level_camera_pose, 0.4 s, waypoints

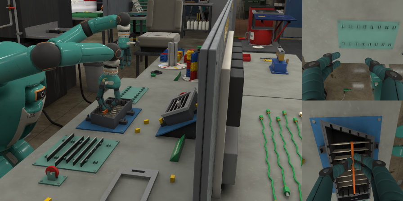R -177 492 1354, -10 99 2, -97 -10 23, 0, tips 0 -7 145, 12 8 146, -12 8 146. L -139 411 1789, 0 100 0, -25 0 -97, 60, tips 0 39 145, 12 -38 147, -12 -38 147. Base. Camera 554, 0 32 95, 100 0 0
R456623588490599502403490523000t500500500i500500500m500500500 L465603697500600500475500403060t500500500i500500500m500500500 B500500500

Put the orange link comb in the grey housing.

R456625588490599502403490523000t500523487i500482491m500481490
